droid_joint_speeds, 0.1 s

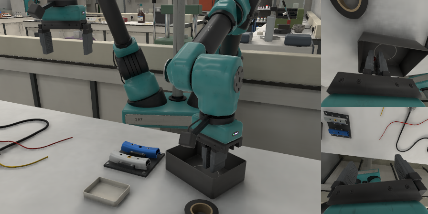R joints -13 22 90 -20 74 20, 599 -260 265, 0 0 -100, 0 -100 0, 94. L joints -16 56 66 -22 66 -20, 766 106 54, -1 1 -100, -72 -69 0, 9. Camera 1309 44 380, -93 -9 -35, -9 100 0

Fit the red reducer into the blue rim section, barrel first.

[0.00, 0.00, 0.00, 0.00, 0.00, 0.00, 0.00, -0.14, -0.12, -0.05, 0.05, 0.21, 0.05, 0.93]
